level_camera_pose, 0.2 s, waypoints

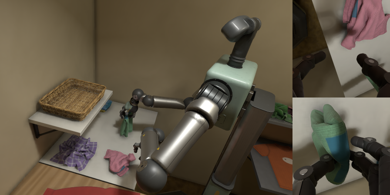R -26 881 1113, -25 95 19, -93 -29 22, 4, tips 0 -10 145, 23 24 147, 0 12 148, -23 24 147. L 83 880 772, -24 93 28, -83 -34 43, 51, tips 0 35 145, 23 -102 129, 0 -33 147, -23 -102 129. Base. Camera 1833, 7 53 84, 99 -13 0
R494720528475595519407471522004t500500500i500500500m500500500r500500500 L521720443476593528417466543051t500500500i500500500m500500500r500500500 B500500500

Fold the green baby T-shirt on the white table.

R498725527475595519407471523000t500504499m500492497 Lm500499500
